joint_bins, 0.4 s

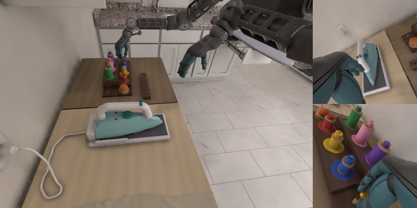R joints 10 40 6 70 64 -62 -49, 533 -522 57, 0 0 -100, 91 42 0, 12, tips 15 31 124, 24 58 126, 6 59 125, -10 40 64. L joints 78 39 -94 136 38 -93 97, 395 60 254, 0 0 -100, -100 0 0, 96, tips 15 12 123, 21 -106 124, 4 -106 125, -13 -107 122. Torso joints 550. Base. Camera 778 494 567, -34 -65 -68, -91 42 6

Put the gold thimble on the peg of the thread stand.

138 127 125 113 133 119 125 27 128 127 129 128 128 128 128 129 129 128 128 128 128 128 128 128 128 128 128 255 128 128 128 128 128 128 128 128 128 128 128 128 128 128 128 128
